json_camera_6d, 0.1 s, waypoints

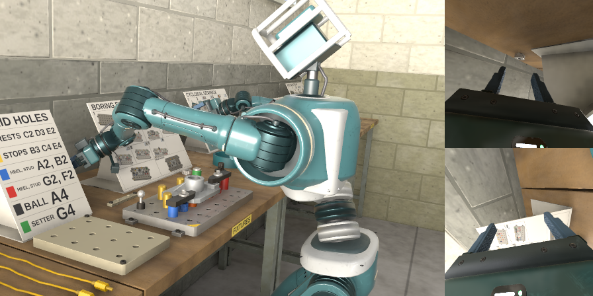R -97 -96 1753, -84 37 40, 39 92 -4, 100. L -467 65 1289, -85 52 -9, 23 21 -95, 54. Base. Camera 431, 6 -98 -20
{"right": {"position": [-0.097, -0.096, 1.753], "rotation": [0.384, -0.124, 0.915, 0.389, 0.921, -0.038], "gripper": 0.100}, "left": {"position": [-0.467, 0.065, 1.289], "rotation": [0.471, 0.831, 0.295, 0.231, 0.207, -0.951], "gripper": 0.054}, "base": [0.000, 0.000, 0.000]}

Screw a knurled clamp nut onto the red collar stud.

{"right": {"position": [-0.098, -0.097, 1.753], "rotation": [0.377, -0.126, 0.918, 0.391, 0.920, -0.035], "gripper": 0.100}, "left": {"position": [-0.515, 0.095, 1.283], "rotation": [0.481, 0.822, 0.305, 0.227, 0.219, -0.949], "gripper": 0.054}, "base": [0.001, 0.000, 0.000]}
